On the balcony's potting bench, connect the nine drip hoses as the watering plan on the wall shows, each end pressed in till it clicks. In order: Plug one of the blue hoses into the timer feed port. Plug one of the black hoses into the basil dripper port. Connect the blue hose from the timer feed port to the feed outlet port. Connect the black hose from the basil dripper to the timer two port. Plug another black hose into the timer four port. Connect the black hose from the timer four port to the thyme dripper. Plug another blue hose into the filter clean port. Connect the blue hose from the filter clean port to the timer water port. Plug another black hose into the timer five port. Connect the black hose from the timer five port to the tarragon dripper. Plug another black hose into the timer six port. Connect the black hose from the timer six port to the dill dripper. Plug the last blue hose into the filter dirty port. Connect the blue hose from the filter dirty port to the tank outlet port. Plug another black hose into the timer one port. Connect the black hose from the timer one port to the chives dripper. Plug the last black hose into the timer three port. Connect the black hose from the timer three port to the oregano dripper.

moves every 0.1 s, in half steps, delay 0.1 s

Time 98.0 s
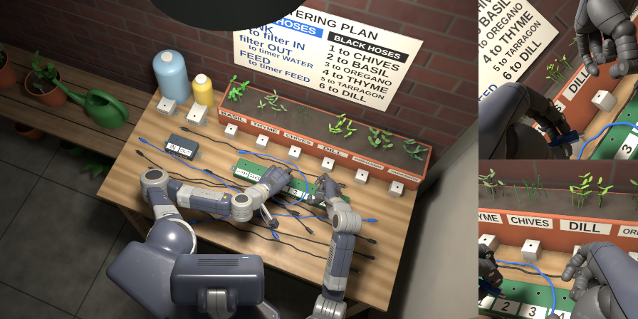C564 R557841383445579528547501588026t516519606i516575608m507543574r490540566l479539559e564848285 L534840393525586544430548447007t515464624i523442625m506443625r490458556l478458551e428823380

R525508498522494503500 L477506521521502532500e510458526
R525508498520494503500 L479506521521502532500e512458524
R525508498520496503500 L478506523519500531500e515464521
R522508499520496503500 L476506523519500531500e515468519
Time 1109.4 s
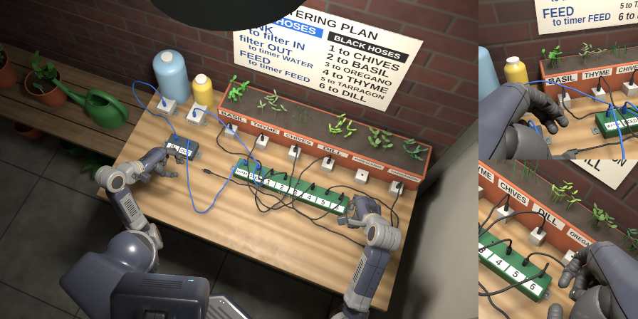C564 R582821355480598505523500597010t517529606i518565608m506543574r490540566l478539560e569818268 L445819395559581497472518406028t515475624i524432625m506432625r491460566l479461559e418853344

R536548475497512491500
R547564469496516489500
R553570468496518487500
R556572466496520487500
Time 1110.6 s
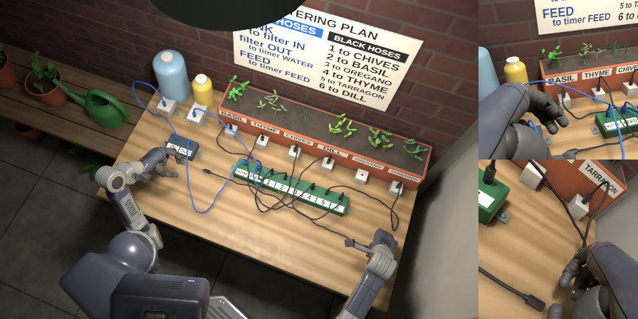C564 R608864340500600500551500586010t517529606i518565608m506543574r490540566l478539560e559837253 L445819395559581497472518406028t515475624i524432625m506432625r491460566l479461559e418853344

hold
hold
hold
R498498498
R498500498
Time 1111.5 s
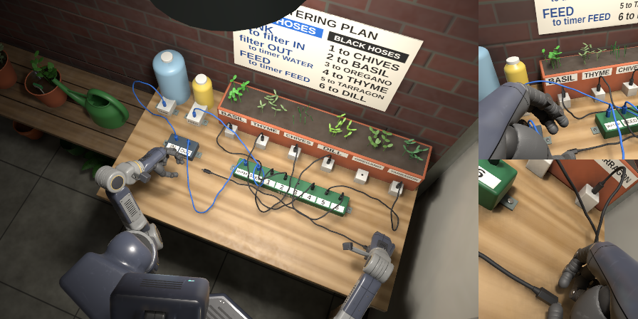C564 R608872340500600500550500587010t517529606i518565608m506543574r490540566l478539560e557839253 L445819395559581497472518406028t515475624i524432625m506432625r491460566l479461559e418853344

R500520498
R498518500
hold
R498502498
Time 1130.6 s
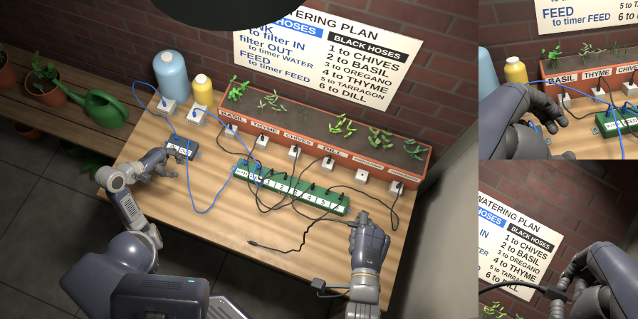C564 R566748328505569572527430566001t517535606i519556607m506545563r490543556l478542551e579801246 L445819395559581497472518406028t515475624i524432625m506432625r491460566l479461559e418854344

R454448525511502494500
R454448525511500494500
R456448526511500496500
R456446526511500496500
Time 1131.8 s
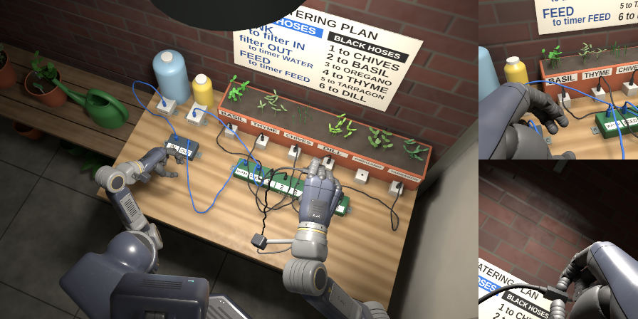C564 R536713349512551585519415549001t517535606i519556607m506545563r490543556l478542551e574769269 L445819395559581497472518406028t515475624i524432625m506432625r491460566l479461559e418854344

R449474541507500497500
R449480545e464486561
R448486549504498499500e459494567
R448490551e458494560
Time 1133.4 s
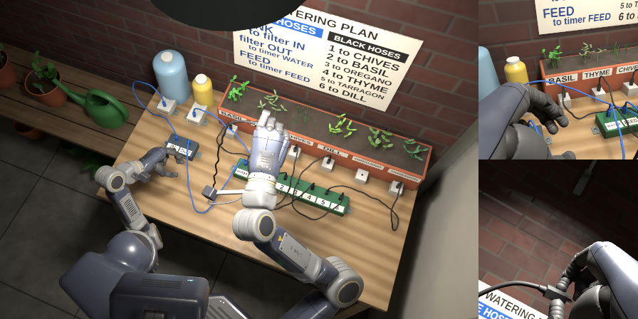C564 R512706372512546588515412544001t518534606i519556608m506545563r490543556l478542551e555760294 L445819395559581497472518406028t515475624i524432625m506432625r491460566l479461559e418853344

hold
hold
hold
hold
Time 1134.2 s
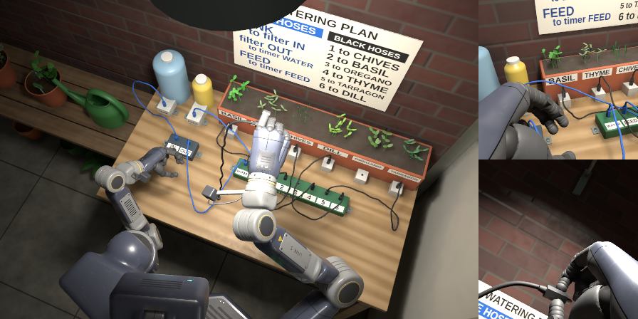C564 R512706372512546588515412544001t518534606i519556608m506545563r490543556l478542551e555760294 L445819395559581497472518406028t515475624i524432625m506432625r491460566l479461559e418853344

hold
hold
hold
hold
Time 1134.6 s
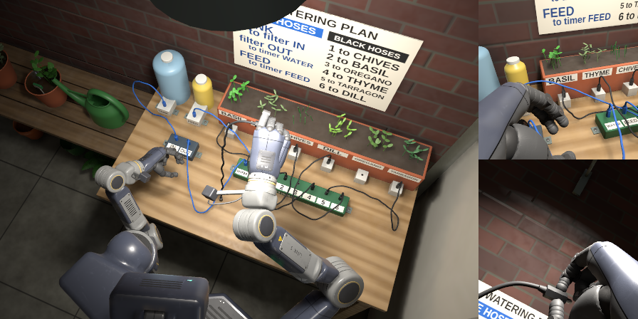C564 R512706372512546588515412544001t518534606i519556608m506545563r490543556l478542551e555760294 L445819395559581497472518406028t515475624i524432625m506432625r491460566l479461559e418853344

hold
hold
hold
hold
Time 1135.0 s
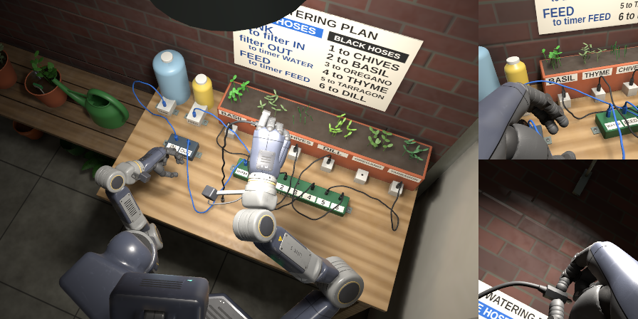C564 R512706372512546588515412544001t518534606i519556608m506545563r490543556l478542551e555760294 L445819395559581497472518406028t515475624i524432625m506432625r491460566l479461559e418853344

hold
hold
hold
hold
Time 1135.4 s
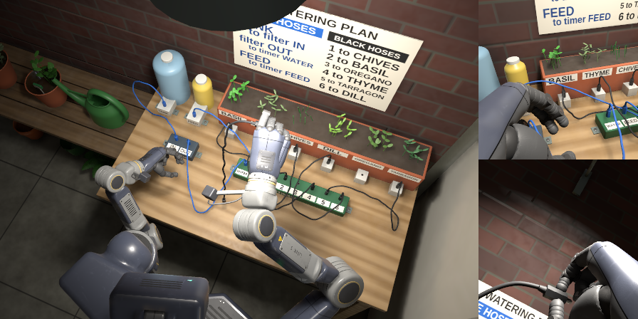C564 R512706372512546588515412544001t518534606i519556608m506545563r490543556l478542551e555760294 L445819395559581497472518406028t515475624i524432625m506432625r491460566l479461559e418853344

hold
hold
hold
hold
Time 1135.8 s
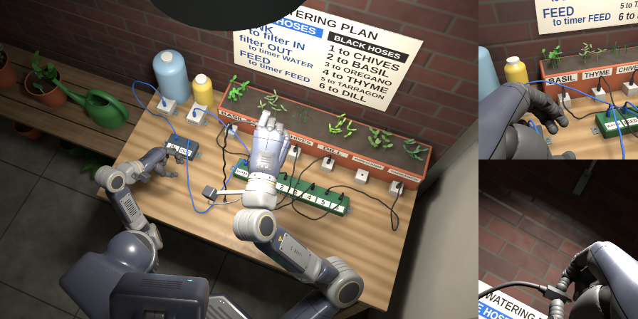C564 R512706372512546588515412544001t518534606i519556608m506545563r490543556l478542551e555760294 L445819395559581497472518406028t515475624i524432625m506432625r491460566l479461559e418853344

hold
hold
hold
hold
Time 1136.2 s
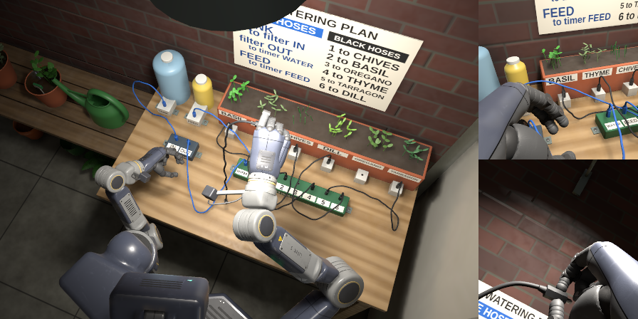C564 R512706372512546588515412544001t518534606i519556608m506545563r490543556l478542551e555760294 L445819395559581497472518406028t515475624i524432625m506432625r491460566l479461559e418853344

hold
hold
hold
hold
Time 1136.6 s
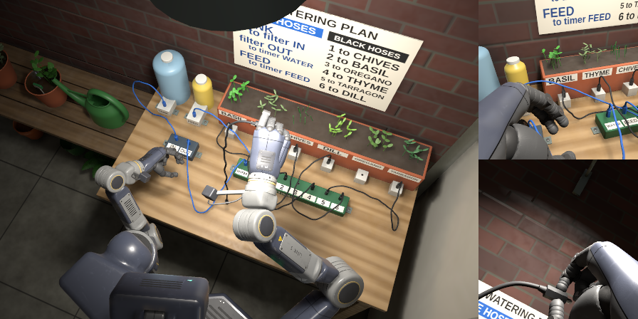C564 R512706372512546588515412544001t518534606i519556608m506545563r490543556l478542551e555760294 L445819395559581497472518406028t515475624i524432625m506432625r491460566l479461559e418853344

hold
hold
hold
hold
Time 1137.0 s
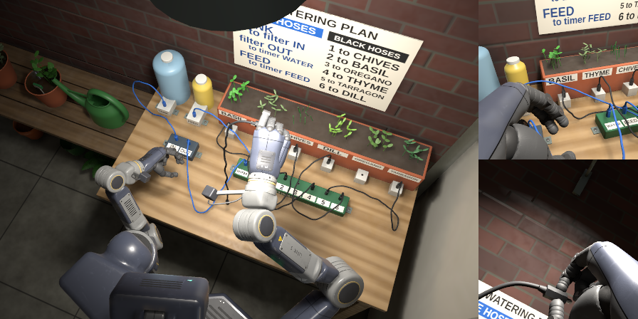C564 R512706372512546588515412544001t518534606i519556608m506545563r490543556l478542551e555760294 L445819395559581497472518406028t515475624i524432625m506432625r491460566l479461559e418853344

hold
hold
hold
hold
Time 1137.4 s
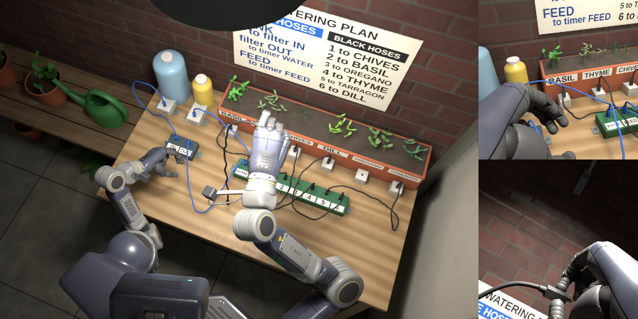C564 R512706372512546588515412544001t518534606i519556608m506545563r490543556l478542551e555760294 L445819395559581497472518406028t515475624i524432625m506432625r491460566l479461559e418853344

R505522491498500502500
R512546486495498503500
R517556482493498505500
R519558481493498505500e526538486
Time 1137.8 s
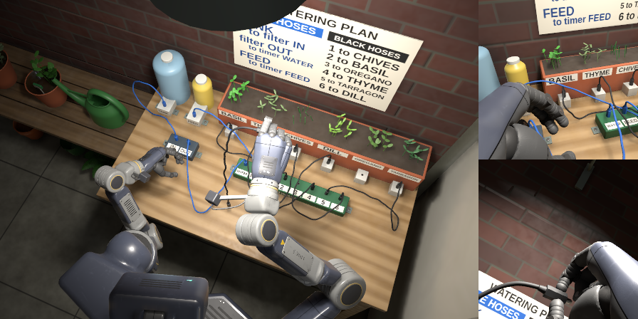C564 R514713371511548587516413546001t518534606i519556608m506545563r490543556l478542551e557764293 L445819395559581497472518406028t515475624i524432625m506432625r491460566l479461559e418853344

R519556481493498505500e527538482
R521554479493498505500e527542480
R524550475491496507500
R528548474491496507500
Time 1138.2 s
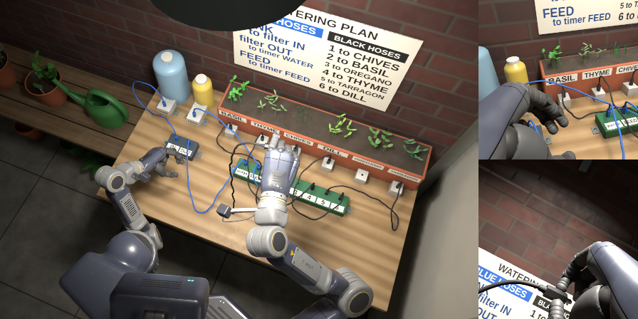C564 R518726367507553584519416551001t518534606i519556608m506545563r490543556l478542551e563773290 L445819395559581497472518406028t515475624i524432625m506432625r491460566l479461559e418853344

R534546473493496505500
R537542471493496507500
R539540470491496507500
R541538468491496507500
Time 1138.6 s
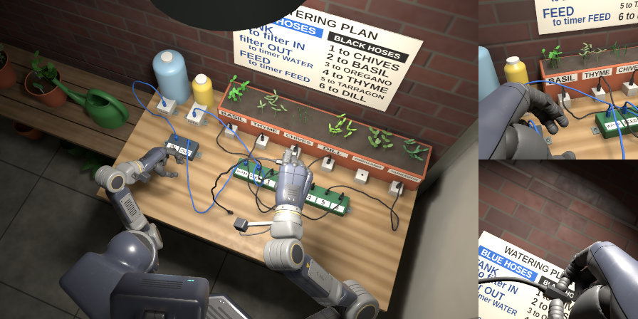C564 R526736361502558581521420557002t518534606i519556608m506545563r490543556l478542551e569783284 L445819395559581497472518406028t515475624i524432625m506432625r491460566l479461559e418853344

R541536468493496509500e520542459
R543532468493494509500
R544532466493494507500
R544534466493496507500
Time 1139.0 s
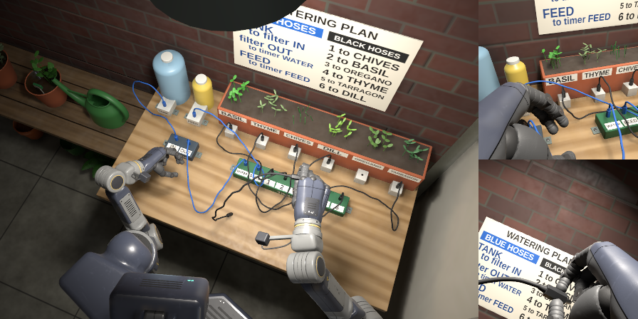C564 R536744355495563578524425562002t518534606i519556608m506545563r490543556l478542551e573793275 L445819395559581497472518406028t515475624i524432625m506432625r491460566l479461559e418853344

R543534468491496509500
R541534470491496509500
R541536468493496509500
R539538468493496509500
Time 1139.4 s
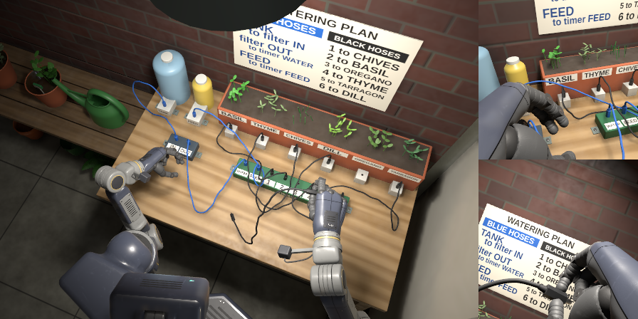C564 R545752348489567573526431567002t518534606i519556608m506545563r490543556l478542551e575802267 L445819395559581497472518406028t515475624i524432625m506432625r491460566l479461559e418853344

R539536468491496509500e502534460
R539536470491496509500
R539538470491498509500
R539540470490498511500
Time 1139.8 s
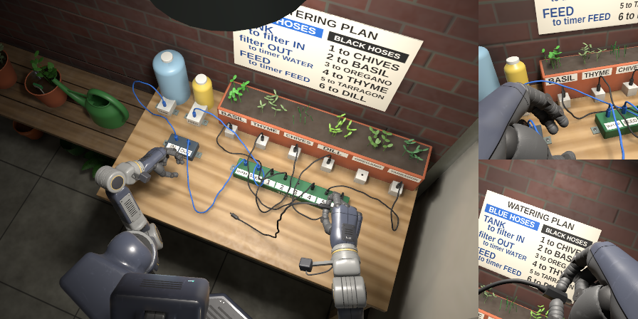C564 R555762341482571568529438573002t518534606i519556608m506545563r490543556l478542551e575813257 L445819395559581497472518406028t515475624i524432625m506432625r491460566l479461559e418854344

R537540469490496511500
R537540469492496511500
R537540469492498511500
R537542471491498509500
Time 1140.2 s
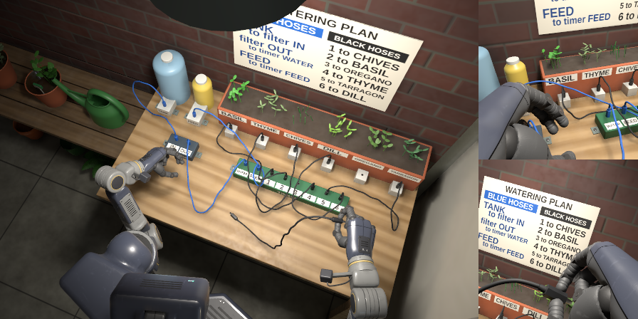C564 R562771335474573563532445577002t518534606i519556608m506545563r490543556l478542551e573818252 L445819395559581497472518406028t515475624i524432625m506432625r491460566l479461559e418853344

R537542471491496509500
R535540471490496511500
R533536473490498511500
R528530476493498507500
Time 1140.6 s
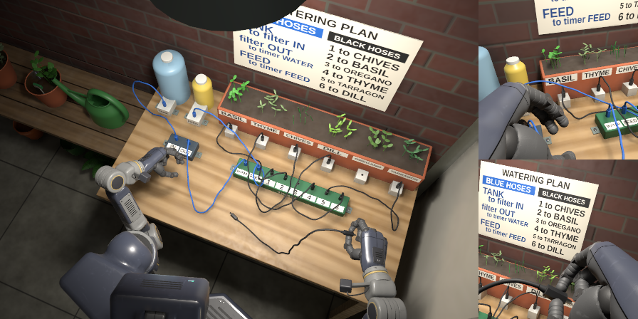C564 R570780329467575557534453582002t518534606i519556608m506545563r490543556l478542551e570824247 L445819395559581497472518406028t515475624i524432625m506432625r491460566l479461559e418853344

R515518484495498503500
hold
hold
R498498500
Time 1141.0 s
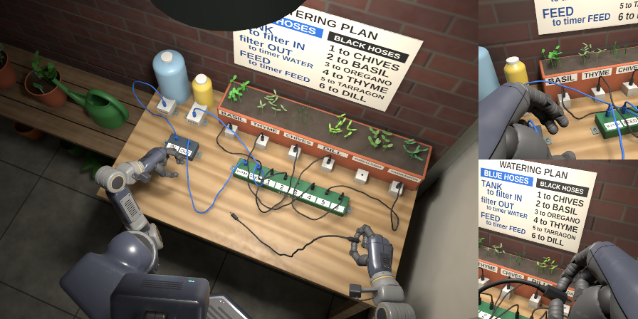C564 R573783326465576555534456583002t518534606i519556608m506545563r490543556l478542551e569826245 L445819395559581497472518406028t515475624i524432625m506432625r491460566l479461559e418853344

hold
hold
hold
hold
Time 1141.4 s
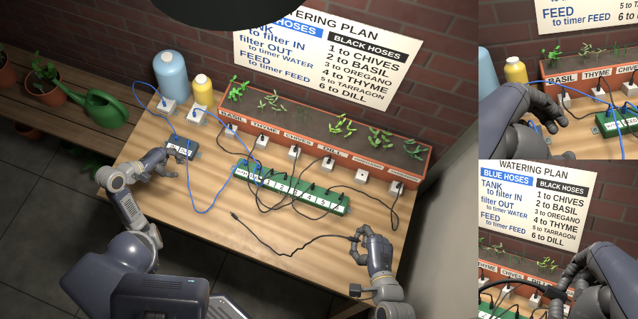C564 R573783326465576554534456583002t518534606i519556608m506545563r490543556l478542551e569826245 L445819395559581497472518406028t515475624i524432625m506432625r491460566l479461559e418853344

hold
hold
hold
hold
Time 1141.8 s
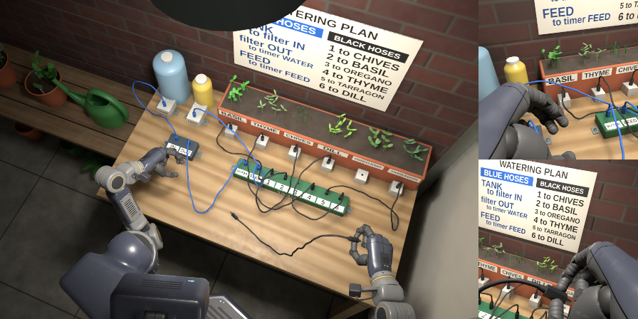C564 R573783326465576554534456583002t518534606i519556608m506545563r490543556l478542551e569826245 L445819395559581497472518406028t515475624i524432625m506432625r491460566l479461559e418853344

hold
hold
R502524502495504507500t500507497 L522480487498502498500e490492511
R503550505489508517500 L548458475495506495500e476484525
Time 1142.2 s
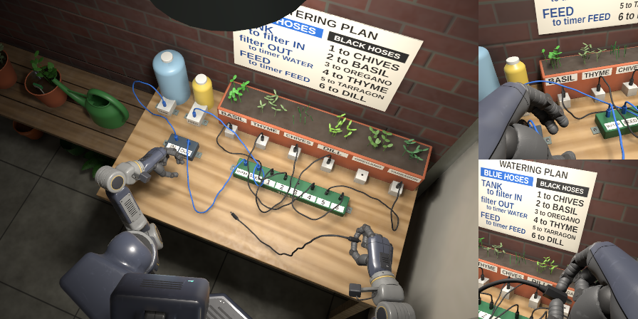C564 R573784326465576554535457583002t518534606i519556608m506545563r490543556l478542551e569826245 L446819395559580497472517406028t515475624i524432625m506432625r491460566l479461559e418853344

R503560505489510519500 L566448468493506493500e468472536
R503562505489510519500 L574444463493508493500e465466545
R503562505487510518500 L581448460491510493500e464462547
R503562507487510518500 L585458458491510491500e469460544
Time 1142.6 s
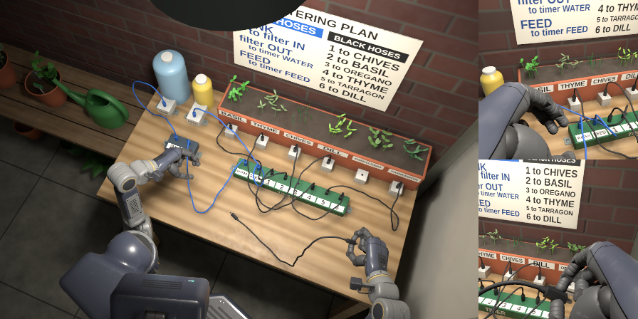C564 R574798328458575550546470584001t517535606i519556608m506545563r490543556l478542551e565832244 L462807388562577489467514407028t515475624i524432625m506432625r491460566l479461559e411848352

R503562507487508518500 L588468457491508491500e474464537
R505562505487508520500 L590478455489510490500e495470534
R505560505487510518500 L594488454489510490500e524486530
R503560505487510518500 L596496454490510488500e545496521
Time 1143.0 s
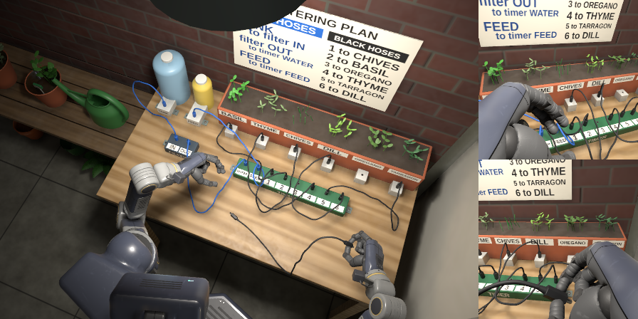C564 R575812329450573546555486582001t517535606i519556608m506545563r490543556l478542551e560838243 L482801378566572479460509409028t515475624i524432625m506432625r491460566l479461559e406839361

R503556505489508517500 L594498454490510488500
R501548504492508515500 L594500454489510490500
R500528502e495506495 L594500456491510491500
R500508500498502502500e503498494 L594500456491510491500
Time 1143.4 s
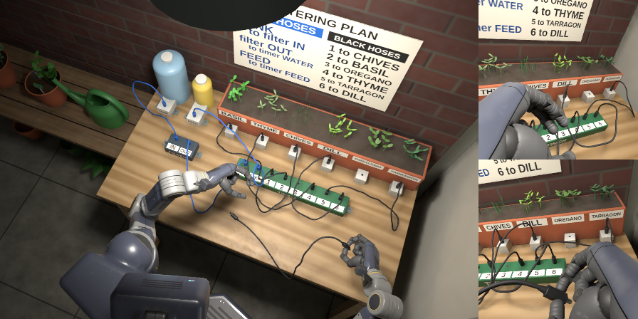C564 R576823331444570543561500579001t517535606i519556608m506545563r490543556l478542551e555842243 L504801368569565468454505411028t515475624i524432625m506432625r491460566l479461559e418838365

L592500453491510491500e565504498
L592500453489508490500
L594502456489508490500
L594500456491510491500
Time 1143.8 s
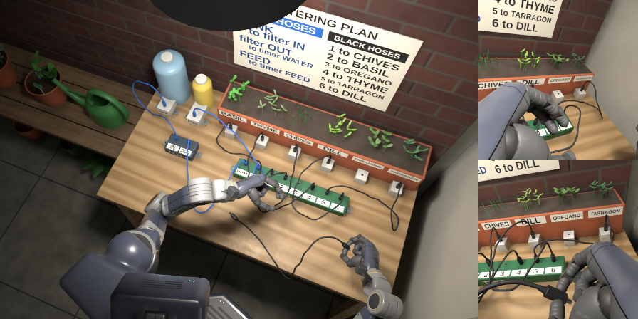C564 R576824331444571543561500579001t517535606i519556608m506545563r490543556l478542551e555842242 L528801357570557457447501415028t515475624i524432625m506432625r491460566l479461559e435838366

L594500456491510491500
L593500458489510490500e554492492
L591502457489508490500e550490491
L590504457491508491500e550492487
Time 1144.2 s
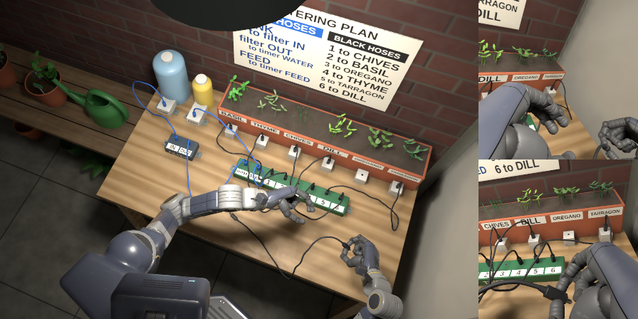C564 R576824331444571543561500579001t517535606i519556608m506545563r490543556l478542551e555842242 L547801348569550448441499420028t515475624i524432625m506432625r491460566l479461559e445837365

R496498497 L577512461493506491500e543498482
L562522465495504495500
L547528471
L534532475
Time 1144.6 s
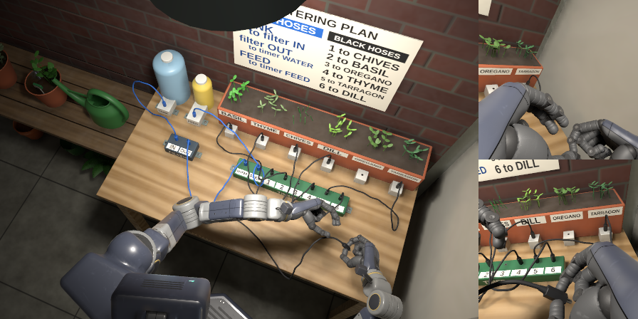C564 R576824331444571543561500579001t517535606i519556608m506545563r490543556l478542551e555842242 L564805339569544443437498423028t515475624i524432625m506432625r491460566l479461559e455836362

L528530476500498498500
L523526479
L512516488
hold
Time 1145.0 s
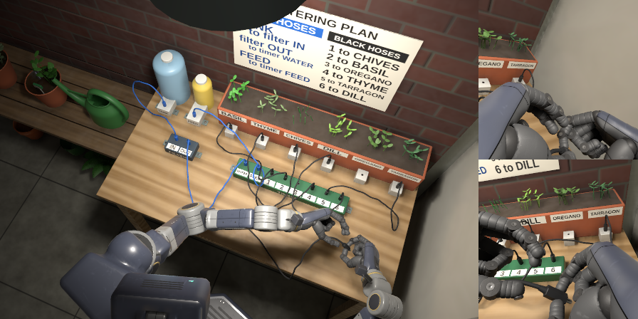C564 R576824330444571543561500579001t517535606i519556608m506545563r490543556l478542551e555842242 L571811334569544443437499422028t515475624i524432625m506432625r491460566l479461559e458838358

hold
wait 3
R498498502 L496496501
hold
R496498501 L496498501
